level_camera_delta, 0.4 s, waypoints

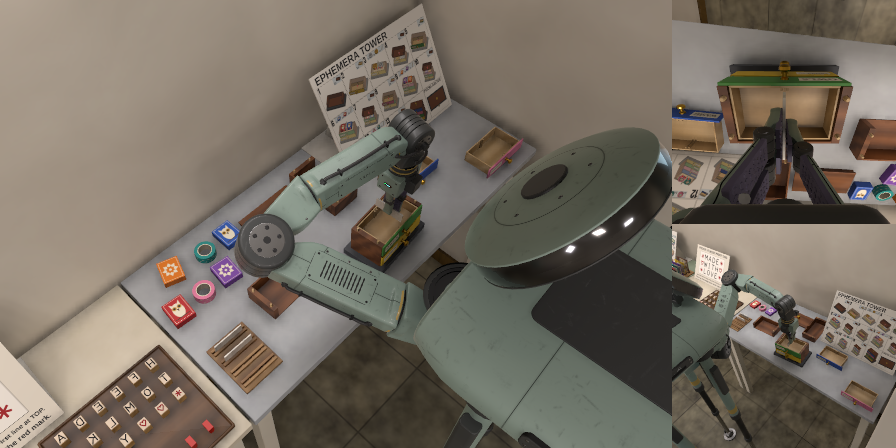R 125 1068 837, -8 99 6, -62 -1 -79, 2. Base. Camera 2005, 0 81 59, 100 0 0

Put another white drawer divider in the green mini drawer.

R499504500501500500498 B500500500
